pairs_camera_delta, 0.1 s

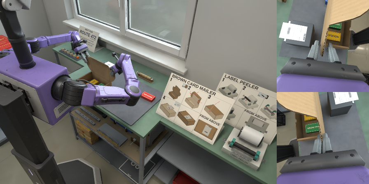R -188 -135 1475, -49 34 80, 64 -49 59, 7. L -402 -252 1609, 47 86 21, -64 49 -59, 28. Base. Camera 1830, 1 -76 -65

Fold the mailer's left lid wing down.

R: position x=+0 y=+0 z=+0 rotation rx=-0.1 ry=-0.1 rz=+0.0 grip=-7 | L: position x=+0 y=+0 z=+0 grip=-28 | base forward=+0 left=+0 turn_left=+0.0
